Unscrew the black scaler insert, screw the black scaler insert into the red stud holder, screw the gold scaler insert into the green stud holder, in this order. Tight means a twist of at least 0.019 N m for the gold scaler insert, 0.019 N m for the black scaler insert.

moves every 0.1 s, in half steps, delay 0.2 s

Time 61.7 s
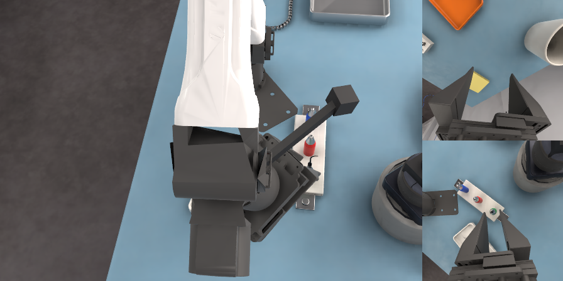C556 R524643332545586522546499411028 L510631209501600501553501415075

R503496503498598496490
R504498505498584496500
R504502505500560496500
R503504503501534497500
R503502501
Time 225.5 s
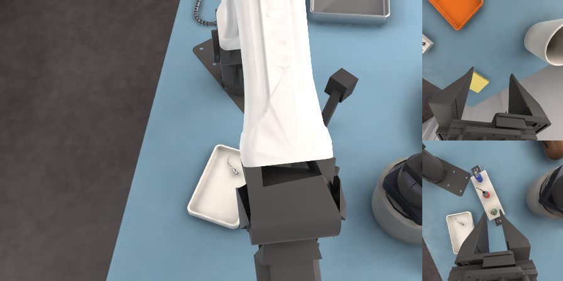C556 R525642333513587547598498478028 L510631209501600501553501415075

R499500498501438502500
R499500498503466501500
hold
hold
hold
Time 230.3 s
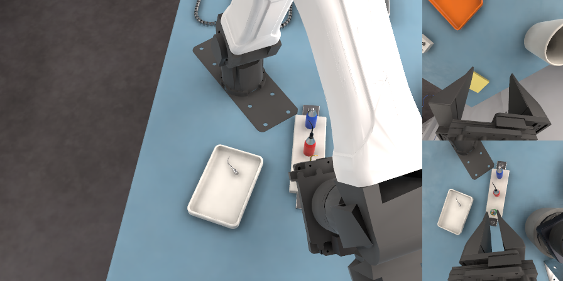C556 R525643333493587548598498519018 L510631209501600501553501415075

hold
hold
hold
R499500498500514500500
R499500498498542501500
R500500500497570499500
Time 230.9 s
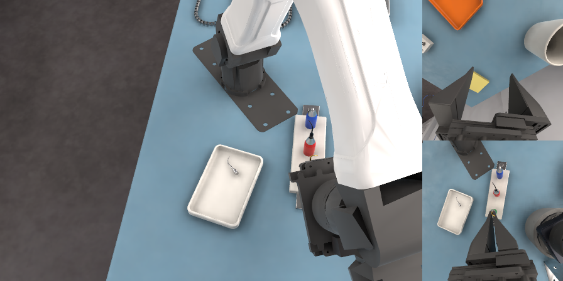C556 R525643333493587549598498519004 L510631209501600501553501415075

R499500498497588497500
R499500498499596498500
R501500497499602498500
R499500498499608498500
R498500496498612496500
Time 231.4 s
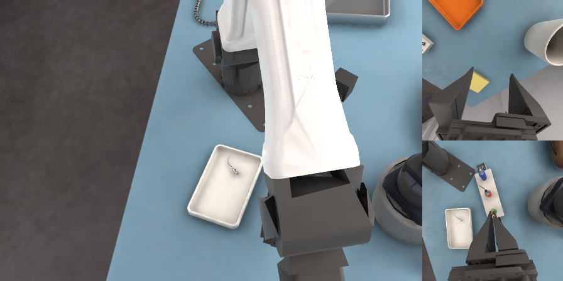C556 R525642333522587545591498459004 L510631209501600501553501415075

R498498496498614496500
R498498496499612498500
R497498497499608498500
R498498496498600496500
R499498498497590497500
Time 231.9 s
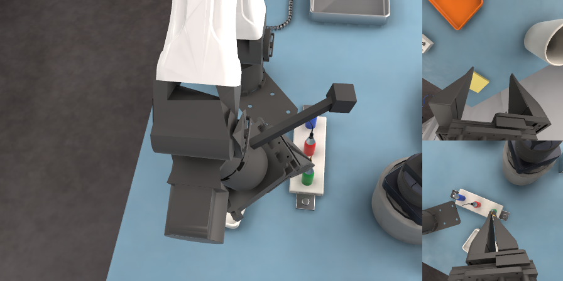C556 R524642333549586510524498403004 L510631209501600501553501415075

R499500498497580499500
R500500500499560498500
hold
R500500500499498498524
R499498498499464498500
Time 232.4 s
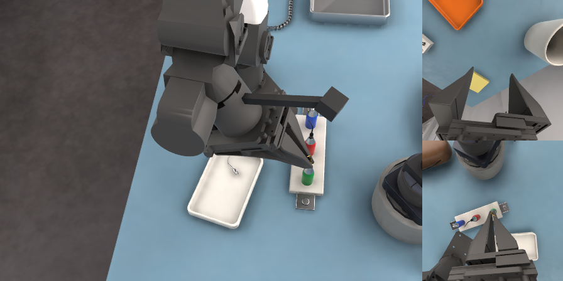C556 R524642333546586479463497407004 L510631209501600501553501415075

R500498500500436500500
R499496498499418503500
R499498498497406503500
R499500498499396503500
R500502500501390502500
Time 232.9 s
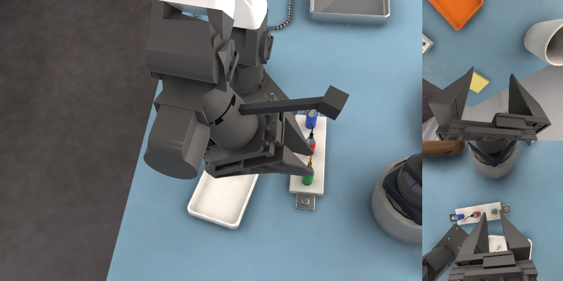C556 R524642333551586499503497400028 L510631209501600501553501415075

R500502500501388502500
R500502500501386502500
R500502500501386502500
R502502499499390503500
R503502501500396504500
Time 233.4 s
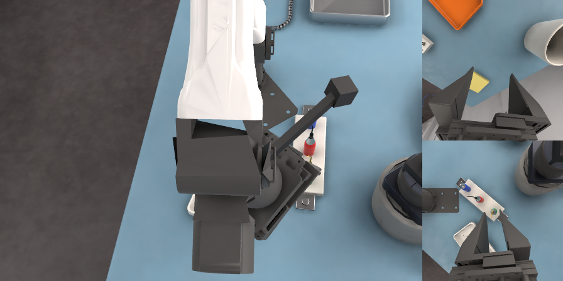C556 R524642333533587538580496439028 L510631209501600501553501415075

R502500499502406504490
R500500500503416501500
R499500498503438501500
R499500498501466502500
hold
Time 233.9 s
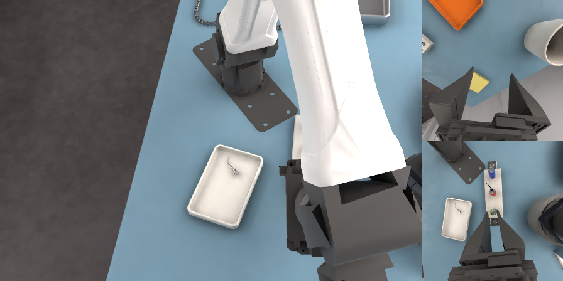C556 R525642333497587549599497511018 L510631209501600501553501415075

hold
hold
R499500498
hold
hold
R499500498500496500482
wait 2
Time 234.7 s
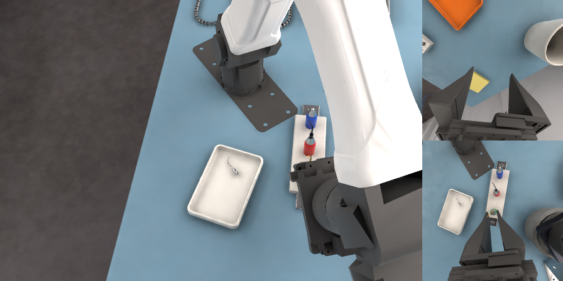C556 R525642333492587548598498520016 L510631209501600501553501415075

R499500498501498502500
R499500498500514500500
R499500498500542500500
R500500500499570498500
R499500498497586499500
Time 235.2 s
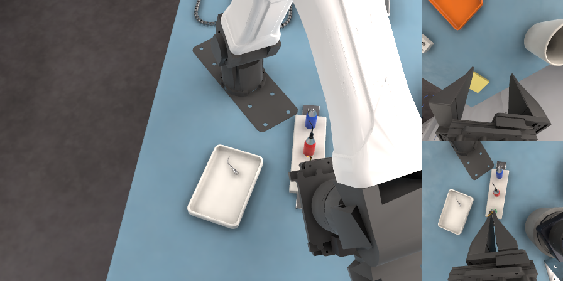C556 R525642333497587549599498510004 L510631209501600501553501415075

R499498498497596499500
R499498498499602498500
R499498498498610496500
R498498496498612496500
R498498496499614498500
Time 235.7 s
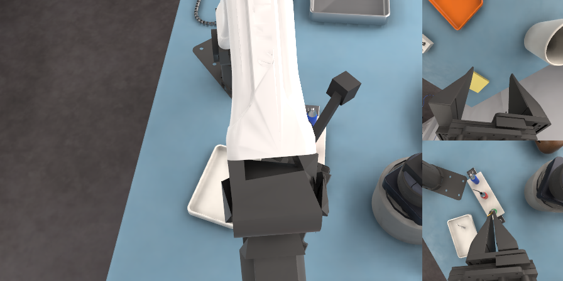C556 R524642333533587537578497437004 L510631209501600501553501415075

R498498496499614498500
R498498496498608496500
R498498496498600496500
R499498498498590496500
R499500498497580499500
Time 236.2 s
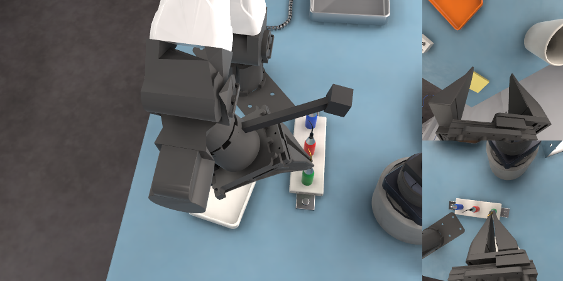C556 R524642333550586494493498400004 L510631209501600501553501415075

R500500500497558499500
R500502500499532498500
R500500500499498498524
R499500498499464498500
R500500500500434500500
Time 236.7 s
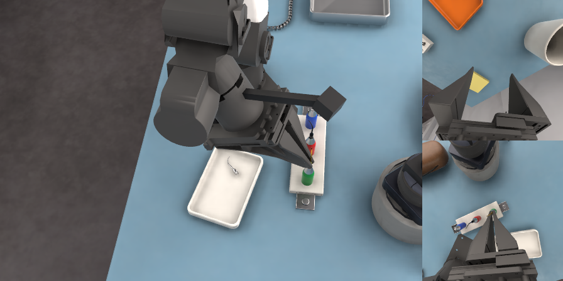C556 R524642333547586478463497407004 L510631209501600501553501415075

R499498498501418502500
R498498496499406503500
R501502497497396503500
R501502497499390503500
R500502500501386502500
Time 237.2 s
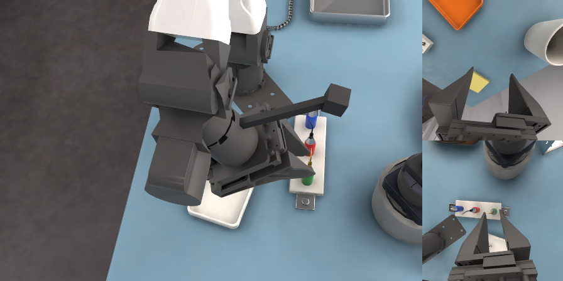C556 R524642333549586511528496404028 L510631209501600501553501415075

R500502500501386502500
R501504502501388502500
R501502502502390504500
R500502500502398504500
R500500500501408502490
